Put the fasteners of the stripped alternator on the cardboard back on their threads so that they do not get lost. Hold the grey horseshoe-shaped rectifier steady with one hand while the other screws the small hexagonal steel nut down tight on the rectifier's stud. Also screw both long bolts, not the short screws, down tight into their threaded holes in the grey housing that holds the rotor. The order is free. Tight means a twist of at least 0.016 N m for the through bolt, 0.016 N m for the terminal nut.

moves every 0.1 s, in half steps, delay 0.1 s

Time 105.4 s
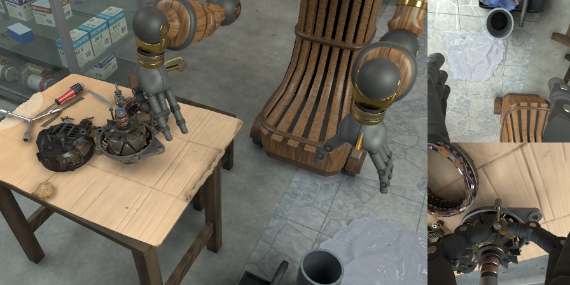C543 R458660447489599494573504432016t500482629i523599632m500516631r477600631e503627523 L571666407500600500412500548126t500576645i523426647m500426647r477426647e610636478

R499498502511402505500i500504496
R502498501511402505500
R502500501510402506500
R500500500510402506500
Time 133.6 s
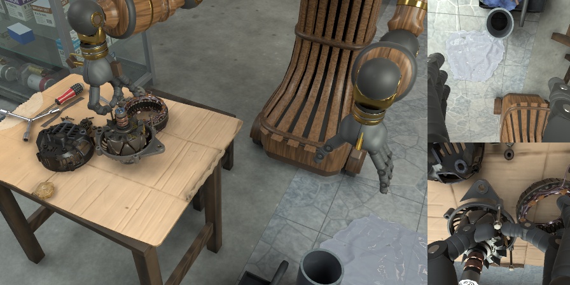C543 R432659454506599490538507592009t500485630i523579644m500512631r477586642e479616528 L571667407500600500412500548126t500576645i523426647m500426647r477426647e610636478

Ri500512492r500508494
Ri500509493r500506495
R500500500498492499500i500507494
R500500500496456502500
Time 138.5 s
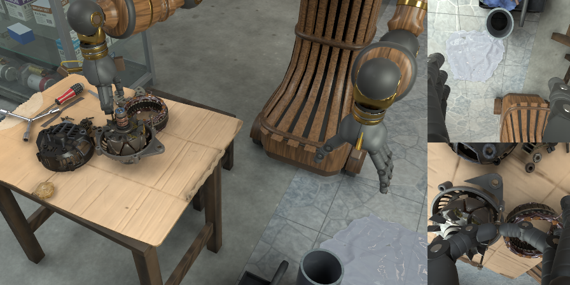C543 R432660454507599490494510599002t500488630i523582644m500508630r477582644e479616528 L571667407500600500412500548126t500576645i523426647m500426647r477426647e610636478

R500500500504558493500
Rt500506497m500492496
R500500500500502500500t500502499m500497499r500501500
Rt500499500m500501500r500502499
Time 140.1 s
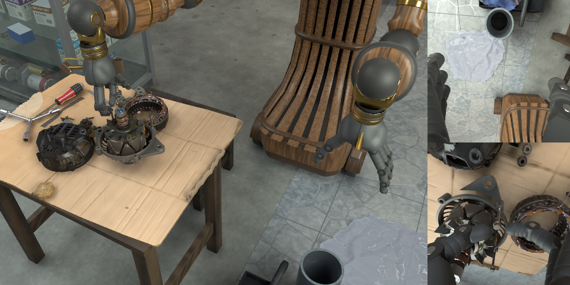C543 R432660454507599491497510599016t500482628i523599633m500516631r477599633e479616528 L571666407500600500412500548126t500576645i523426647m500426647r477426647e610636478

R500498500492398509500
R500498500492398509500r500503498
R498498499494400510500i500504496
R498500499494400510500r500504496
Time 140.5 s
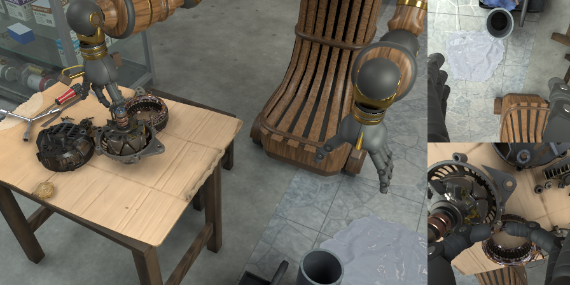C543 R432660454507599490427512567016t500482628i523599632m500516631r477599633e478616528 L571666407500600500412500548126t500576645i523426647m500426647r477426647e610636478

R500498500492398509500r500503497
R500498500492398509500
R500500500494400510500
R501498498494400510500
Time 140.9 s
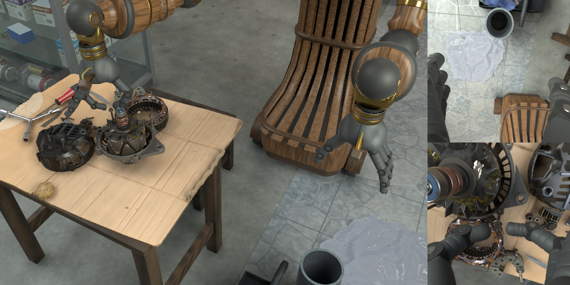C543 R432660454507599491400507496016t500482628i523599632m500516631r477602629e478615527 L571666407500600500412500548126t500576645i523426647m500426647r477426647e610636478

R501498498492398509500
R501498498492398509500
R500500500494400510500
R500500500494408510500
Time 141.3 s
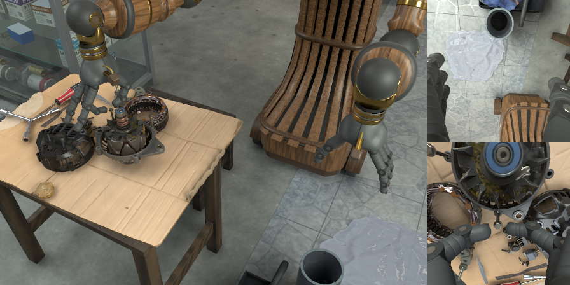C543 R432660454507599490432498427016t500482628i523599632m500516631r477602629e478615527 L571666407500600500412500548126t500576645i523426647m500426647r477426647e610636478

R502498501497442505500
R502498501499480502500
hold
R500500500
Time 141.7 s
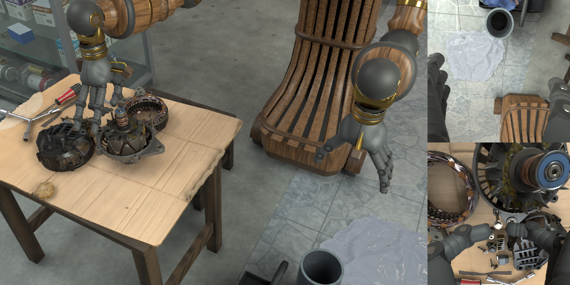C543 R432660454507599491462494408016t500482628i523599632m500516631r477602629e478615527 L571666407500600500412500548126t500576645i523426647m500426647r477426647e610636478

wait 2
R500500500498500499500t500504501i500503497m500496500
Rt500505501m500495500
Rt500505500m500495500
Rt500504500m500495500
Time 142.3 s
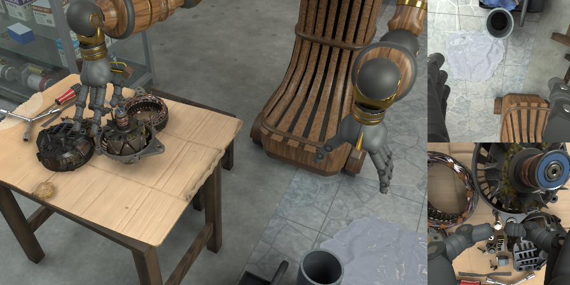C543 R432660453507599490462493408011t500484629i523599633m500513631r477602629e478615527 L571666407500600500412500548126t500576645i523426647m500426647r477426647e610636478

Rt500504500m500495500
Rt500504500m500495500
Rt500504500m500499500
R500500500t500501498m500496497r500499501
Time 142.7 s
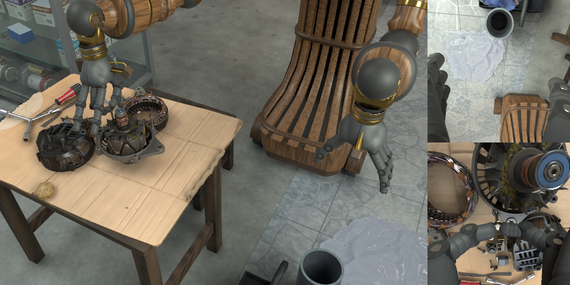C543 R432660453507599490462493408002t500488630i523599633m500508631r477602629e478615527 L571666407500600500412500548126t500576645i523426647m500426647r477426647e610636478

R500500500501508498500t500502497i500501499m500494496r500496504
R500500500503544495500i500499500r500494505
R500500500505582491500t500504498i500499501m500493497r500494505
R499500502508598491500i500499501m500492496r500495504
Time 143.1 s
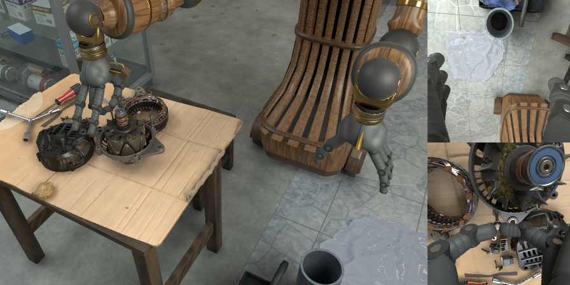C543 R432660453507599490449495414002t500488629i523597634m500508631r477599632e478615527 L571667407500600500412500548126t500576645i523426647m500426647r477426647e610636478

R499500502508600491500t500505497i500499500r500494504
R500500500506600490500t500506496i500498502m500491495r500494504
R499500502506600490500i500497502r500494504
R499500502506600490500t500507496i500493504m500490494r500493504
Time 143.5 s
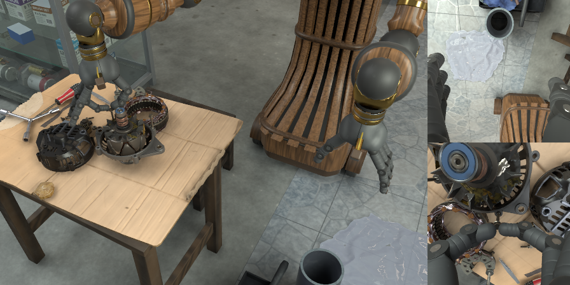C543 R432660454507599490404504474002t500488629i523594636m500507631r477592638e478615527 L571666407500600500412500548126t500576645i523426647m500426647r477426647e610636478

R502500501506602490500i500494504r500493504
R502500501506602490500i500493504r500493504
R502500501507600488500i500493504r500493503
R502500501509600489500
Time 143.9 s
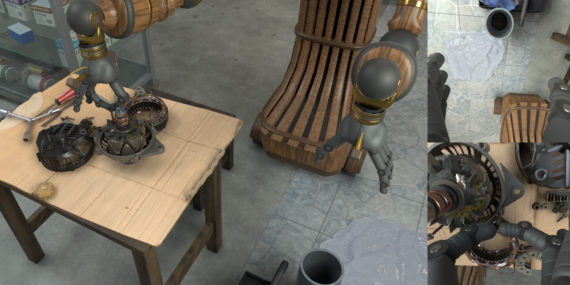C543 R432660454507599489414511549002t500488630i523587641m500507631r477584642e478616528 L571666407500600500412500548126t500576645i523426647m500426647r477426647e610636478

R502500501508600491500t500507495i500495502r500496502
R501500498506602490500
R500500500506602490500i500497501
R502500501507600488500
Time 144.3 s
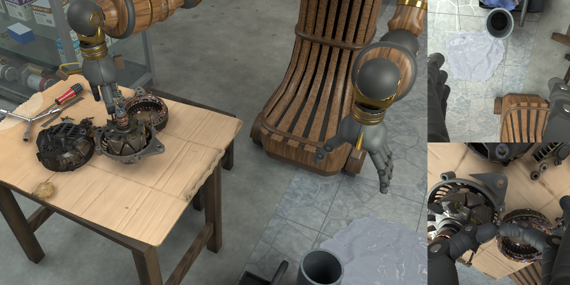C543 R432660454507599490475512596002t500488630i523580644m500507631r477579645e478616528 L571666407500600500412500548126t500576645i523426647m500426647r477426647e610636478

R503500499506594490500
R500500500506558494500
Rt500505497m500492496
R500500500500502500500t500502499m500497499
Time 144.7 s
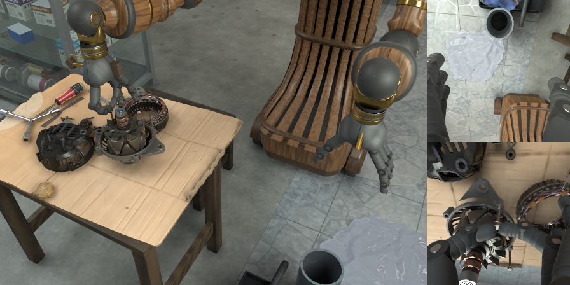C543 R432660454507599490537507593002t500488629i523579644m500508631r477578645e478616528 L571666407500600500412500548126t500576645i523426647m500426647r477426647e610636478

Rt500499500m500501500
Rt500498500m500502500
Rt500496500m500504500
Rt500495500m500505500
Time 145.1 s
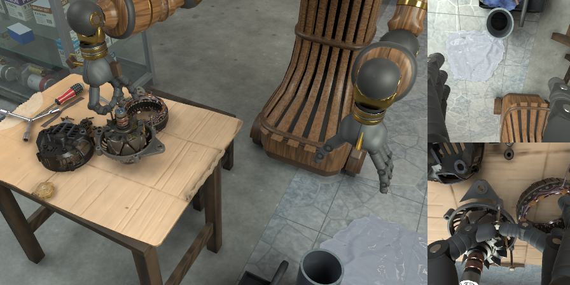C543 R432660454507599490538507592003t500487629i523579644m500508631r477578645e478616528 L571666407500600500412500548126t500576645i523426647m500426647r477426647e610636478

Rt500495500i500511494m500507500r500512494
Rt500497500i500517490r500514492
Ri500516490r500517489
Ri500513491r500512491
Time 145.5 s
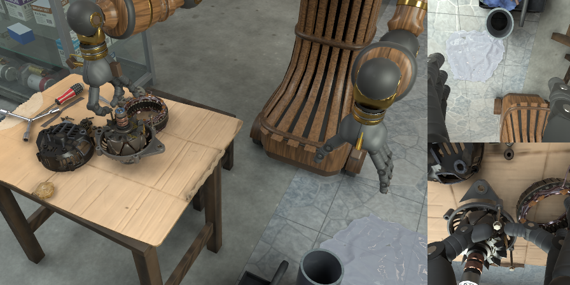C543 R432660454507599490538507592014t500482629i523588640m500515631r477587641e478616528 L571666407500600500412500548126t500576645i523426647m500426647r477426647e610636478

R500498500500494500500i500508494r500510492
R500498500497458505500i500505496r500507495
R500498500495418509500
R500500500494402510500i500502498
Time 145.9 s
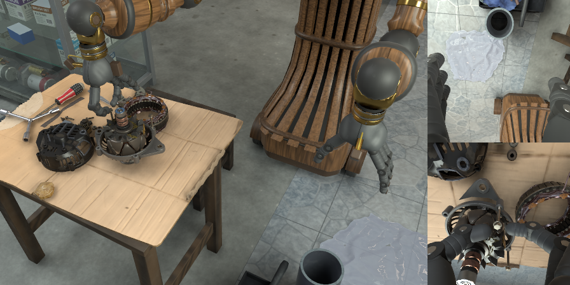C543 R432660454507599490525508597016t500482629i523601631m500516631r477601631e478616528 L571666407500600500412500548126t500576645i523426647m500426647r477426647e610636478

R500498500492400509500
R500498500492398509500
R497498501493398512500
R500500500493400512500
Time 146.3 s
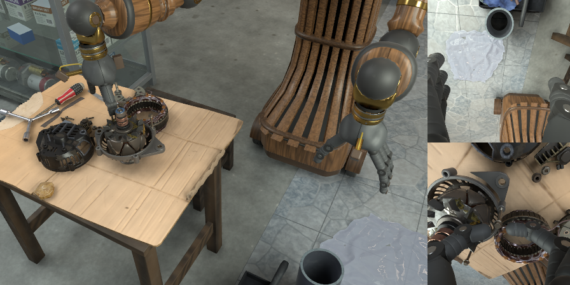C543 R432660454507599490450512586017t500482629i523602629m500516631r477602629e478615528 L571666407500600500412500548126t500576645i523426647m500426647r477426647e610636478

R500500500492400509500
R500498500492400509500
R498498499494400510500
R501500498494398510500
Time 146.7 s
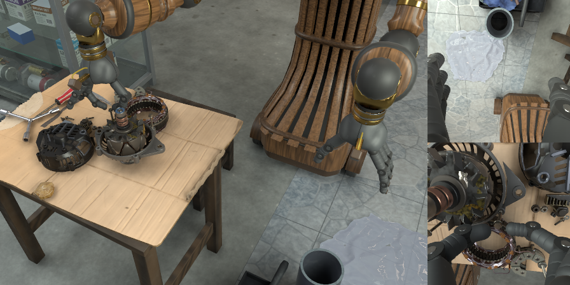C543 R432660454507599490404510525017t500482629i523603629m500516631r477602629e478615528 L571666407500600500412500548126t500576645i523426647m500426647r477426647e610636478

R501498498491398511500
R500498500491400511500
R500498500494400510500
R500500500494400510500
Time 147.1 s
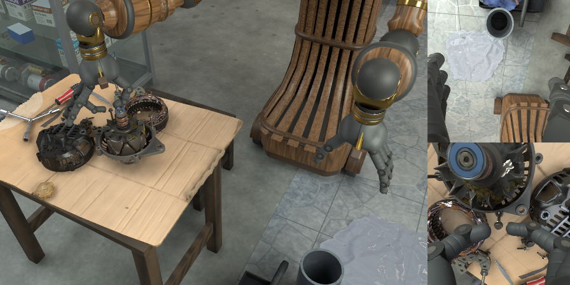C543 R432660453507599489414501450017t500482629i523603629m500516631r477602629e478615527 L571666407500600500412500548126t500576645i523426647m500426647r477426647e610636478

R503500499494406510500
R502500501496442507500
R500498500499480502500
hold
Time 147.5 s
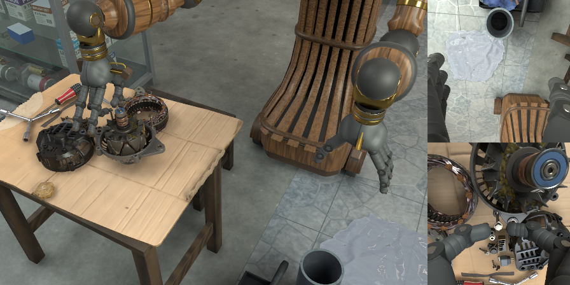C543 R432660453507599490461493408017t500482629i523603629m500516631r477602629e479615527 L571666407500600500412500548126t500576645i523426647m500426647r477426647e610636478

hold
hold
R502500501t500505500m500495500
hold
Rt500505500m500495500
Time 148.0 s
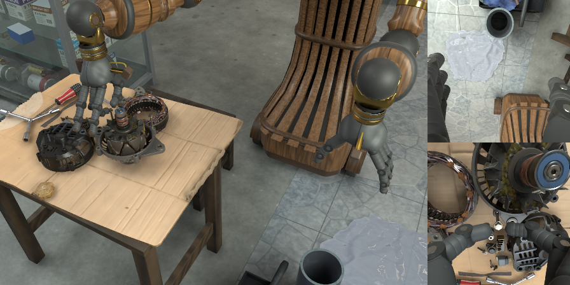C543 R432660453507599490462494408013t500484630i523603629m500514631r477602629e478615527 L571666407500600500412500548126t500576645i523426647m500426647r477426647e610636478

Rt500504500m500495500
Rt500504500m500495500
Rt500504499m500495499
Rt500504499m500500499
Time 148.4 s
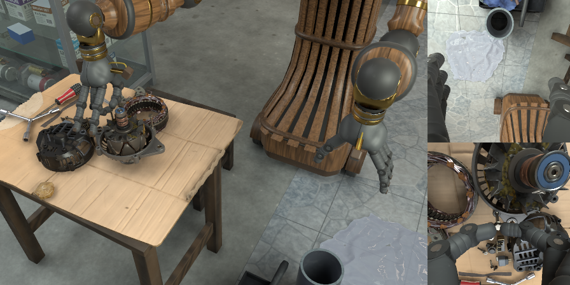C543 R432660453507599490462494408003t500488630i523603629m500509631r477602629e478615527 L571666407500600500412500548126t500576645i523426647m500426647r477426647e610636478

Rt500501498i500499501m500496498
R499500502500508500500t500502497i500496504m500494496r500497503
R499500502502544497500i500494505m500493496r500494505
R499500502505582491500t500504498i500494505m500492496r500494505
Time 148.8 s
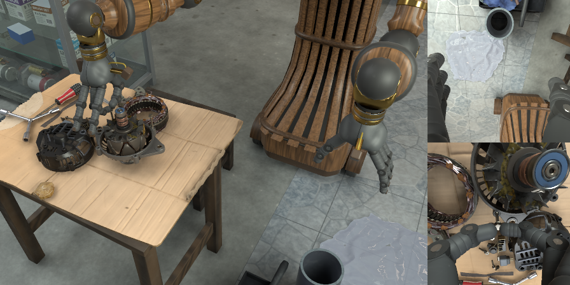C543 R432660453507599490455494411002t500489629i523601631m500508631r477601631e478615527 L571667407500600500412500548126t500576645i523426647m500426647r477426647e610636478

R499500502506598490500t500505498i500494505m500492496r500494505
R499500502506600490500t500505497i500494505m500491495r500494505
R499500502506600490500t500506496i500493505m500490494r500494504
R499500502507602488500i500496503
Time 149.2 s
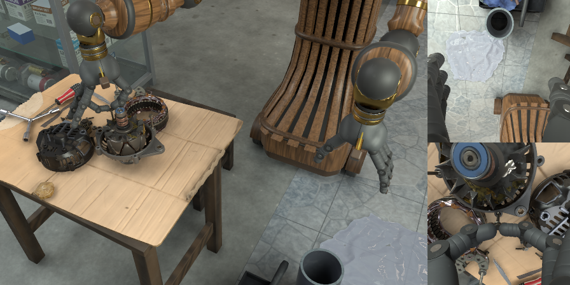C543 R432660454507599490407503464002t500488629i523593637m500508631r477593637e478616528 L571666407500600500412500548126t500576645i523426647m500426647r477426647e610636478

R501500503507602488500t500507496i500498501r500497502
R501500503508600491500i500498501r500494503
R501500503508600491500
R502500501506600490500i500495503r500495503
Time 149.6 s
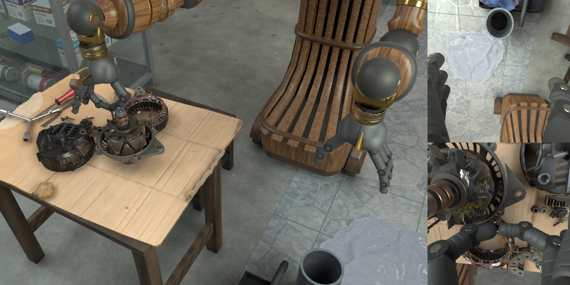C543 R432660454507599490409510541002t500488630i523589640m500508630r477587641e478616528 L571666407500600500412500548126t500576645i523426647m500426647r477426647e610636478

R500500500506602490500i500495503r500494503
R500500500506602490500
R502500501507600488500
R502500501507600488500i500498501r500497501
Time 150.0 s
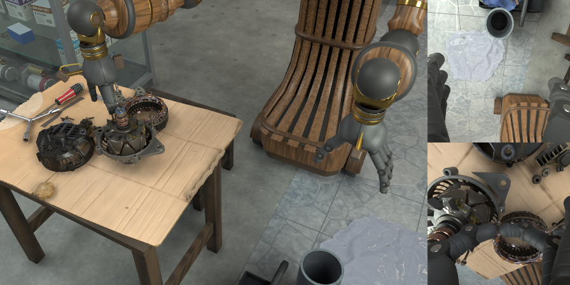C543 R432660454507599490465512593002t500488630i523584642m500508630r477580644e478616528 L571666407500600500412500548126t500576645i523426647m500426647r477426647e610636478

R502498501506600490500
R503498499508594491500
R500500500506558494500i500498501
R500500500501520498500t500505497m500492496
